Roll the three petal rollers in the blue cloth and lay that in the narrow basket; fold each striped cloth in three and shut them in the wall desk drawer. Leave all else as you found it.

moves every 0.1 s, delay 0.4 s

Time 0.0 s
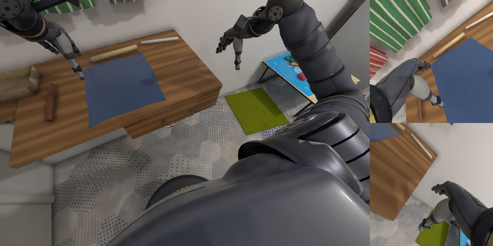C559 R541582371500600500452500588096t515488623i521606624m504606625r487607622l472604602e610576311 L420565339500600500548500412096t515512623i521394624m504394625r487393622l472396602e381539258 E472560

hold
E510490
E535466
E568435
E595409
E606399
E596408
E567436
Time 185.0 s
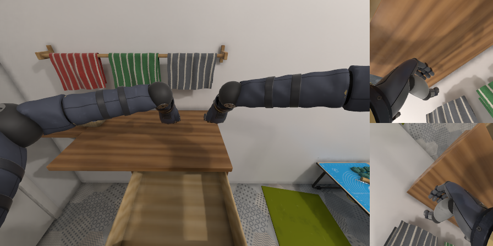C532 R533567385492514599501599486035t515522624i521572626m504572626r488573621l472575609e592516294 L483567384509514599501401514036t515479624i521428626m504428625r488427622l473425609e413538306 E500533

R499501522518500501500 L499502523518500498500
R500502522518500502500 L499502524518500498500
R500501523519500502500 L500502525519500498500
R500501523519499502500 L500502525519501499500
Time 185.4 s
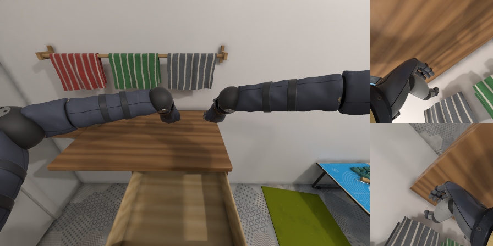C532 R533567390492502600500600498035t515522624i521572626m504572626r488573621l472575609e592518296 L483567389509502600501400502036t515479624i521428626m504428625r488427622l473425609e413541307 E500533

R499501524519499501500 L499502525518501499500
R499501524519500501500 L498502525518500498500
R499501523519500501500 L499502525519500498500
R500502523518500501500 L499501525519500498500
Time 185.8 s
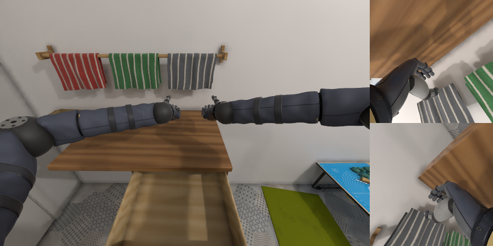C532 R533566400493475597498597525035t515522624i521572626m504572626r488573621l472575609e591527301 L482567400508475596498403475036t515479624i521428626m504428625r488427622l473425609e414548308 E500533

R500501522517500502500 L499501523517500499500
R499500519515500502500e485524508 L499502520515500499500
R500500515512500501500e485518507 L500501516512500499500
R500500511508500500500 L500501511508500499500
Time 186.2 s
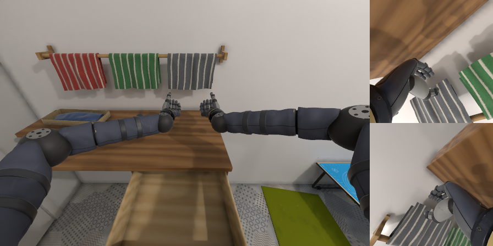C532 R532566409493450586496586550035t515522624i521572626m504572626r488573621l472575609e588541307 L482566410508450586495414450036t515479624i521428626m504428625r488427622l473425609e418558310 E500533

R500500505504500500500 L500500505504500500500
L500500501
hold
L499499500
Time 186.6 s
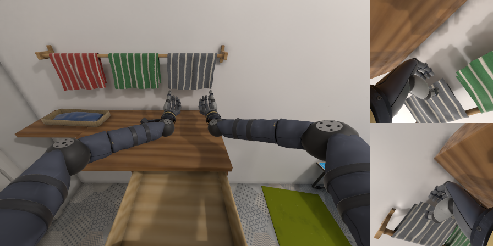C532 R532565418494431572494572569035t515522624i521572626m504572626r488573621l472575609e581553311 L482566419506431572494428431036t515479624i521428626m504428625r488427622l473425609e427568312 E500533

hold
hold
R500496503501500500500 L500496502501500499500
R500492507503500500500 L500492505502500499500
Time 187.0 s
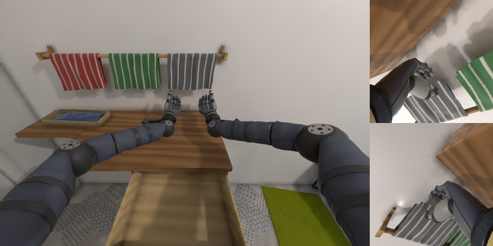C532 R532566419494429571494571570035t515522624i521572626m504572626r488573621l472575609e581554311 L482566420506429570494429430036t515479624i521428626m504428625r488427622l473425609e427568312 E500533

R499489511503500500500 L500488509503500500500
R499487513503500500500 L499486511504500500500
R500485512504500500500 L499486510504501500500
R499487511504500501500 L500487509504500500500
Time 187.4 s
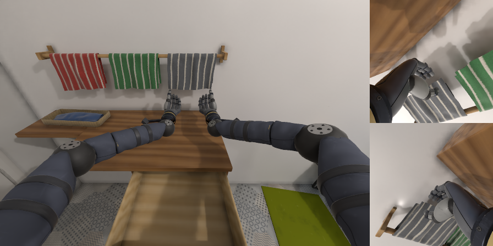C532 R532564420494429570494570571035t515522624i521572626m504572626r488573621l472575609e580554311 L481565421506429570494430429036t515479624i521428626m504428625r488427622l473425609e428568312 E500533

R500490509 L500490507503500500500
R500494506501500500500 L500493505
R500496503
hold
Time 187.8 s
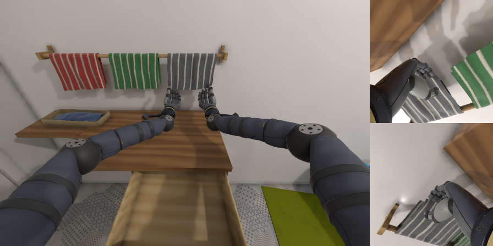C532 R532558425494425566494566575035t515522624i521572626m504572626r488573621l472575609e576554313 L481559425506425566493434425036t515479624i521428626m504428625r488427622l473425609e431567313 E500533

hold
hold
hold
hold
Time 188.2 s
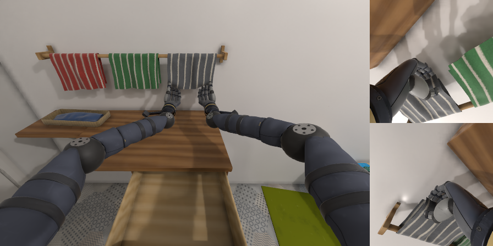C532 R532556427495424564494564576035t515522624i521572626m504572626r488573621l472575609e573555313 L481557427506424564493436424036t515479624i521428626m504428625r488427622l473425609e434566314 E500533

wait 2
Rt500501501i500497500m500498500r500499500l500499500 Lt500498500i500503500m500502500r500502500l500502500
Rt500505501i500494500m500494500r500495500l500495500 Lt500495500i500506500m500505500r500505500l500505500
Rt500505500i500494500 Li500506500m500505500r500505500l500505500
Rt500507500i500494500m500494500r500495500l500495500 Lt500496500i500506500m500505500r500505500l500505500
Rt500506500i500494500m500494500r500495500l500495500 Lt500496500i500506500m500505500r500505500l500505500
Rt500505500i500494500m500494500r500495500l500495500 Lt500496500i500506500m500505500r500505500l500505500
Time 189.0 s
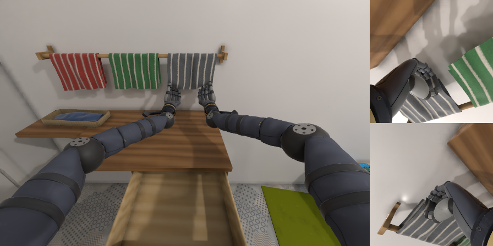C532 R531556427495424564494565576031t515523625i521570626m504570626r488571621l472573609e573555313 L481557427506424564493435424031t515477624i521431626m504430625r488429622l473427609e434566314 E500533

Rt500506500i500494500m500494500r500495500l501494500 Lt500496500i500506500m500505500r500505500l500505500
R500499499t500506500i500494500m500494500r500495500l501494500 Lt500496500i500506500m500505500r500505500l500505500
Rt500506500i500493500m500494500r500495500l500494500 Lt500496500i500507500m500505500r500505500l500505500
R501500500501500500500t500506499i500493499m500494499r500495500l500494500 Lt499496500i500507500m500505500r500505500l500505500
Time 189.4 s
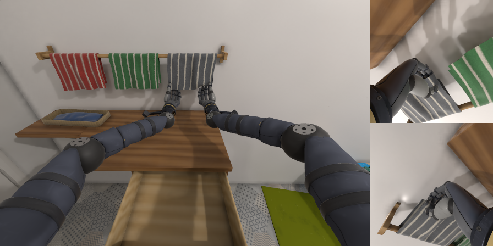C532 R531556427495424564494565576016t515531625i521562626m504562626r488564622l472566609e573555313 L481557427506424564493435424019t515472624i521439626m504437625r488436622l473434609e434566314 E500533

R500500500t500506499i500493499m500494499r500495500l500494500 Lt499495500i500507499m500506500r500505500l500505500
Rt500506500i500494499m500495500r500495500l500494500 Lt500495500i500507498m500506500r500505500l500505500
Ri500493499m500495500r500495500l500494500 Lt500495500m500506500r500506500l500505500
Rt500505498i500494498r500494500l500494500 Lt500494500m500506500r500506500l500505500
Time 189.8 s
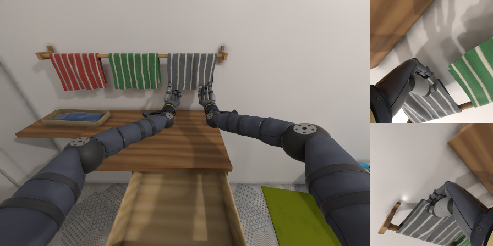C532 R532556427495423564494564576001t515537625i521554626m504554626r488558622l472559609e573555313 L481557427506424564493435424007t515467624i521447626m504443626r488442622l472440609e434566314 E500533

Rt502520493i498488496m500494497r500494500 Lt500493499i500503499m500505499r500506500l500505500
Rt504534485i497483493m500491495 Lt500491499l500504500
Rt505542479i497480490m501489493 Lt501487496i499507498m500503498
Lt503474489i498514494m501507496
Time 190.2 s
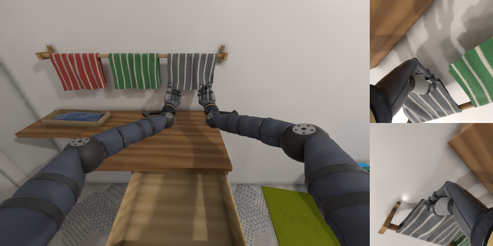C532 R531556427495423564494564577000t515536626i522550626m504551627r488551622l472551610e573555313 L481557427506424564493435424000t515464625i521450626m504450626r487449622l472447609e434566314 E500533

Lt505463481i497521490m501511494
Lt506462480i498521490m501511494
R500500499 L500499499
Lm501511494
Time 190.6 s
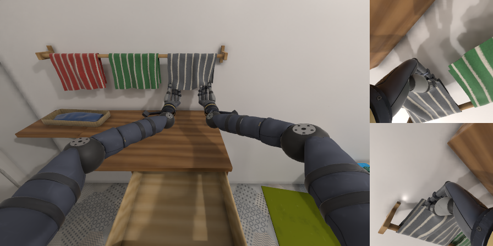C532 R531556427495423564494564577000t514539625i523549625m506551626r488547622l472549610e573555313 L481557427506424564493435424000t514462626i521450626m504451626r488453622l472451609e434566314 E500533

Lt507463481
R501499498 L500500499
L500500498
R500500499 L500500498
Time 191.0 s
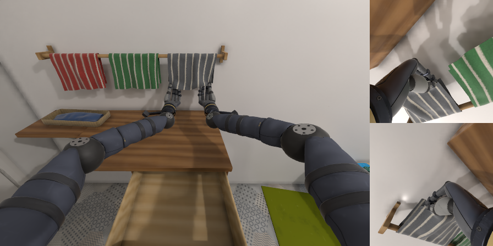C532 R531556427495423564494564577000t515540625i523550626m508551626r488547622l472549610e573555313 L481557426506424564493435424000t513460625i522453625m502452625r488453622l472451609e434566314 E500533

R499500499
L500500499
R500500499
L500500499
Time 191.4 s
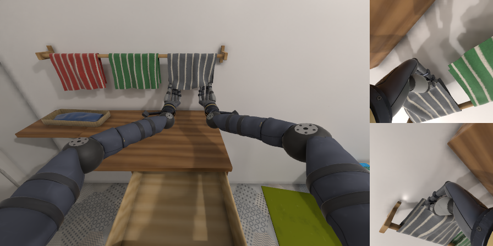C532 R532556426495423564494564577000t515540625i523551626m508551626r488547622l472549610e574555313 L481557426506424564493436424000t513459625i522453625m503452626r488453622l472451609e433566313 E500533

R500500499
hold
hold
hold
hold
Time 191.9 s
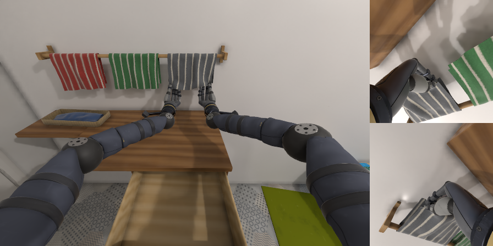C532 R531556426495423564494564577000t515540625i523551626m508551626r488547622l472549610e574555313 L481557426506424564493435424000t513459625i522453625m503452626r488453622l472451609e433566313 E500533

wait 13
R501496493496500500500 L500495493497500500500
R501491485493500500500 L500490485494500500500
R501485476490500499500e524469490 L499484477490500500500e473477496
R500482472487500499500 L500481473486500501500
R501479472485500498500 L500478473485500502500
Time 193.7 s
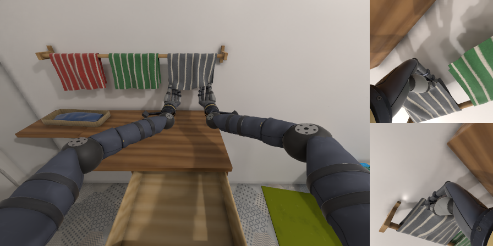C532 R531556426495423564494564577000t515540625i523550626m508551626r488547622l472549610e574555313 L481557426506424564493435424000t513459625i522453625m503452626r488453622l472451609e433566313 E500533

R500477474484500498500 L501477474484500502500
R500475477483500499500 L500475477484499501500
R500474479483500499500 L500473479484499501500
R500473480484500499500 L500472480483500502500
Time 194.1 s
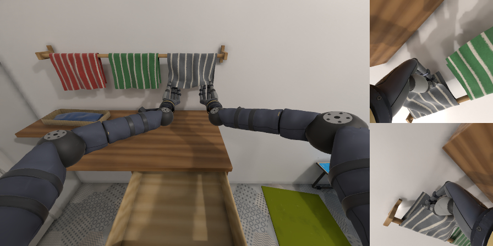C532 R532550416494436576495577564000t515540625i523550626m508551626r488547622l472549610e586538307 L481550416507436576494423436000t513459625i522453625m503452626r488453622l472451609e420554311 E500533

R501473481484500499500 L500472481483500502500
R501472483483500499500 L500472483484500501500
R500473485483501499500e491466480 L500473485484500501500
R499473488484501499500 L500473488483500501500
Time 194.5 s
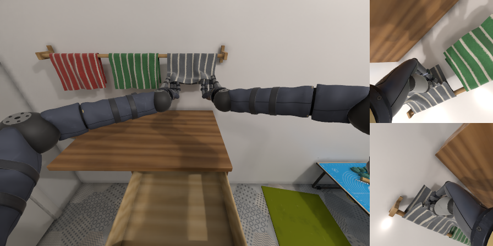C532 R532541406492456590497590544000t515540625i523550626m508551626r488547622l472549610e589521299 L481541407508456589496410456000t513459625i522453625m503452626r488453622l472451609e415539307 E500533

R499473489484500499500 L500473489483500501500
R500473491483500499500 L500473490483499501500
R500474492483500499500 L501474492484499501500
R499476492485500499500 L500475493485500501500
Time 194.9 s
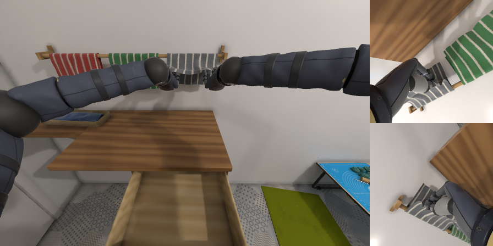C532 R532530400492479597498598521000t514540625i523550626m508551626r488547622l472549610e587507291 L481530400509479597499402479000t513459625i522453625m503452626r488453622l472451609e417527304 E500533

R499479493487500499500 L499478494487500501500
R499483495489500499500e482494502 L500483495490500501500
R500488497492500499500 L501488496493500501500
R500494498 L500494498496500501500
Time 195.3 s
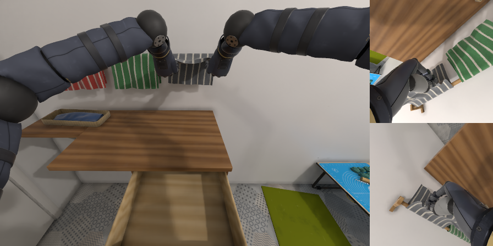C532 R532519396492503600500600497000t514540625i523550626m508551626r488547622l472549610e582504290 L481519396509503600500400503000t513459625i522453625m503452626r488453622l472451609e425519303 E500533

R500499500
hold
hold
hold
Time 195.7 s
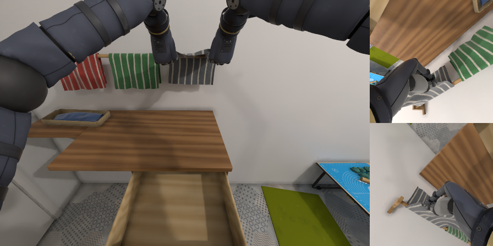C532 R532513393492517598501599483000t514540625i523550626m508551626r488547622l472549610e577502291 L481513393509517598502401517000t513459625i522453625m503452626r488453622l472451609e431515302 E500533

hold
hold
hold
B496500500
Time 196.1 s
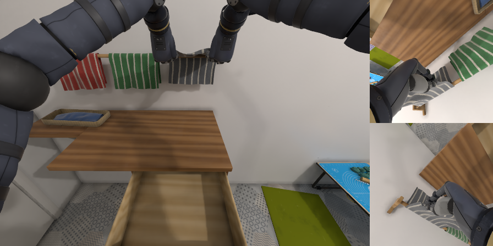C532 R532513393492517598502599483000t514540625i523550626m508551626r488547622l472549610e576502290 L481513393509517598502401517000t513459625i522453625m503452626r488453622l472451609e432515302 E500533

B485500500
B470500500
B457500500
B448500500
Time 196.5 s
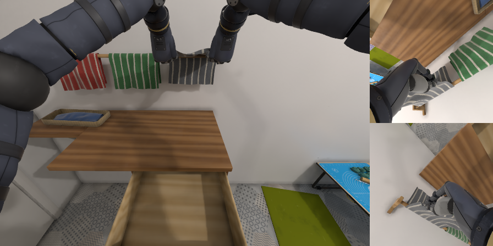C532 R532513394492517598502599483000t514540625i523550626m508551626r488547622l472549610e577502291 L481513394509517598502401517000t513459625i522453625m503452626r488453622l472451609e431515302 E500533

B442500500
B441500500
B444500500
B451500500
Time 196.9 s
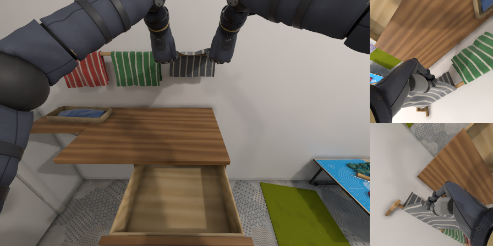C533 R532514393492517598502598483000t514540625i523550626m508551626r488547622l472549610e576502289 L481514393509518598502402518000t513459625i522453625m503452626r488453622l472451609e431515301 E500533

B462500500
B476500500
R500502504499500500500
hold
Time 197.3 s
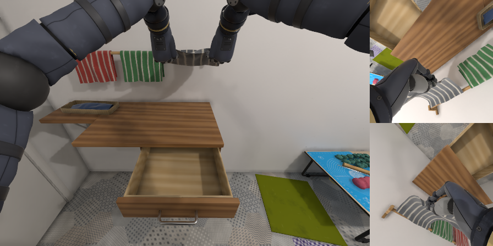C532 R532513393492517598502599483000t514540625i523550626m508551626r488547622l472549610e577502291 L481513394509517598502401517000t513459625i522453625m503452626r488453622l472451609e431515302 E500533

hold
hold
hold
R500499498 L500499498
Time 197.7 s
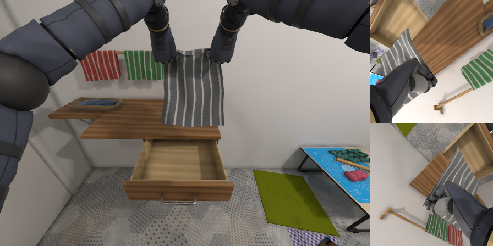C532 R532513394492517598501599483000t514540625i523550626m508551626r488547622l472549610e576502292 L481513394509517598502401517000t513459625i522453625m503452626r488453622l472451609e431515303 E500533

hold
hold
hold
hold
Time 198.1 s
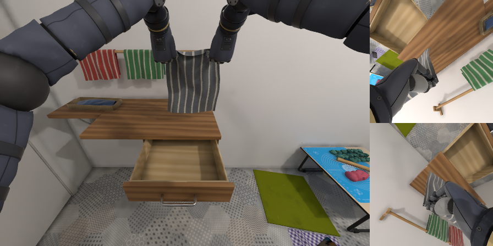C532 R532513394492517598501599483000t514540625i523550626m508551626r488547622l472549610e576502291 L481513394509517598502401517000t513459625i522453625m503452626r488453622l472451609e431515302 E500533

hold
hold
hold
hold
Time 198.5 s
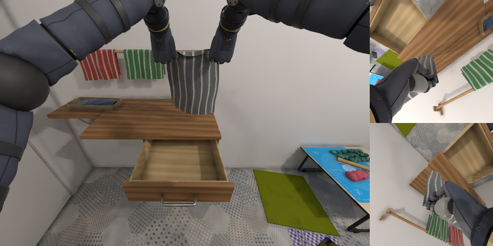C532 R532513394492517598502598483000t514540625i523550626m508551626r488547622l472549610e576502291 L481513394509517598502401517000t513459625i522453625m503452626r488453622l472451609e431515302 E500533

hold
hold
hold
hold
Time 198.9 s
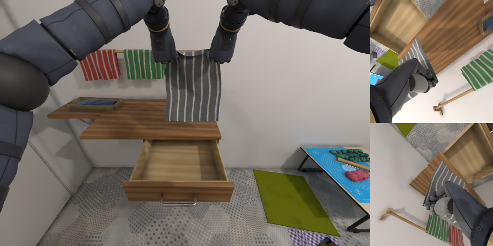C532 R532513394492517598501598483000t514540625i523550626m508551626r488547622l472549610e576502291 L481513394509517598502401517000t513459625i522453625m503452626r488453622l472451609e431515302 E500533

hold
hold
hold
hold
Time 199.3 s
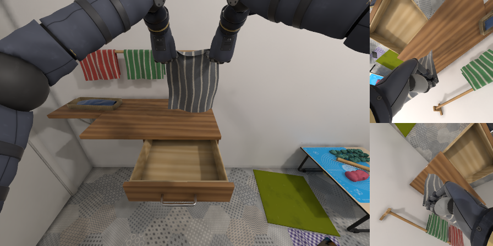C532 R532513394492517598501598483000t514540625i523550626m508551626r488547622l472549610e576502291 L481513394509517598502401517000t513459625i522453625m503452626r488453622l472451609e431515302 E500533

hold
hold
hold
hold
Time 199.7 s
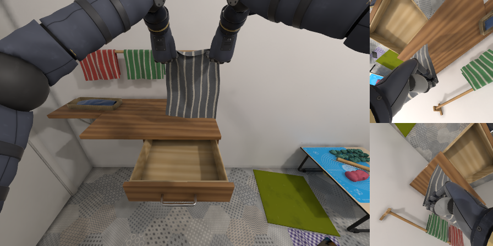C532 R532513394492517598501598483000t514540625i523550626m508551626r488547622l472549610e576502291 L481513394509517598502401517000t513459625i522453625m503452626r488453622l472451609e431515302 E500533

hold
hold
hold
hold
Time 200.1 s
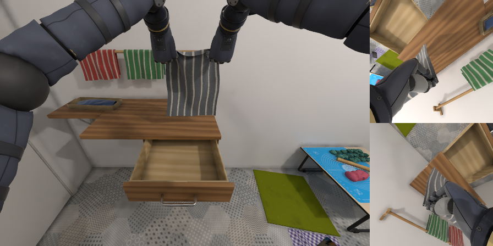C532 R532513394492517598501598483000t514540625i523550626m508551626r488547622l472549610e576502291 L481513394509517598502401517000t513459625i522453625m503452626r488453622l472451609e431515302 E500533

hold
hold
hold
hold
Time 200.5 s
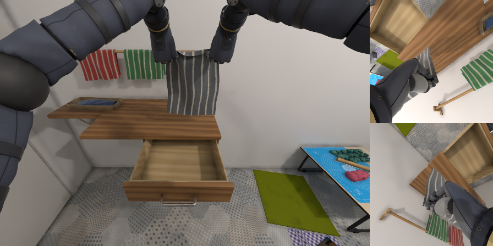C532 R532513394492517598501598483000t514540625i523550626m508551626r488547622l472549610e576502291 L481513394509517598502401517000t513459625i522453625m503452626r488453622l472451609e431515302 E500533

hold
hold
hold
hold
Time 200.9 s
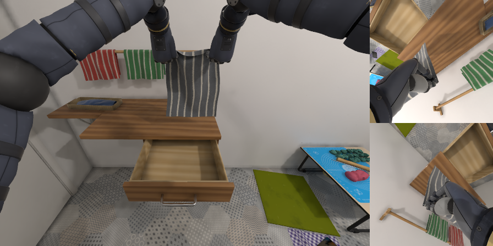C532 R532513394492517598501598483000t514540625i523550626m508551626r488547622l472549610e576502291 L481513394509517598502401517000t513459625i522453625m503452626r488453622l472451609e431515302 E500533

hold
hold
hold
hold
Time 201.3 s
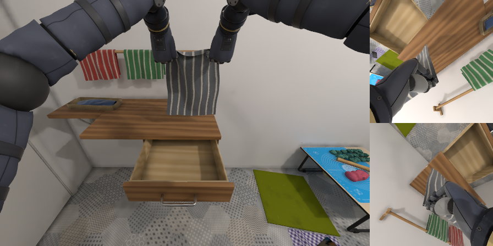C532 R532513394492517598501598483000t514540625i523550626m508551626r488547622l472549610e576502291 L481513394509517598502401517000t513459625i522453625m503452626r488453622l472451609e431515302 E500533

R498500496499500500500 L498500496499500500500
R495501491497500500500 L495501491497500500500
R493502486496500500500 L492502486496500500500
R490503482495500499500 L491502483495500500500
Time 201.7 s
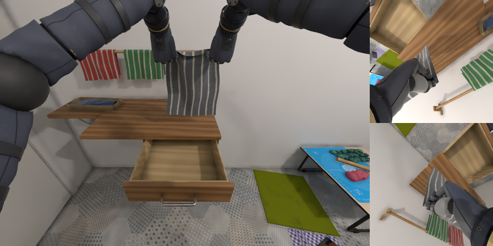C532 R532513394492517598501598483000t514540625i523550626m508551626r488547622l472549610e576502291 L481513394509517598502401517000t513459625i522453625m503452626r488453622l472451609e431515302 E500533

R490503481495500499500 L490503482495500501500
R490503482495500500500 L491503481494500501500
R491503482494500500500 L491504482494500500500
R491504482494500499500e497494495 L491504482494500500500
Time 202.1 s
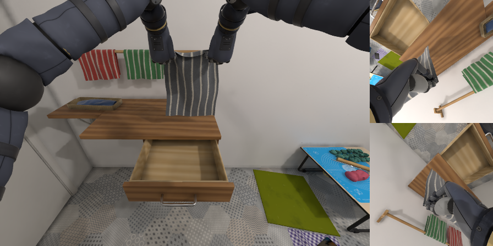C532 R530514389492522597502598479000t514540625i523550626m508551626r488547622l472549610e576501289 L479514389509521597502402521000t513459625i522453625m503452626r488453622l472451609e427515301 E500533

R491506483494500499500e497494495 L491506483494500501500
R491509484494500500500 L491508484494500501500
R492511485493500500500 L493512486493500500500
R494514488493500499500 L494514489492499500500
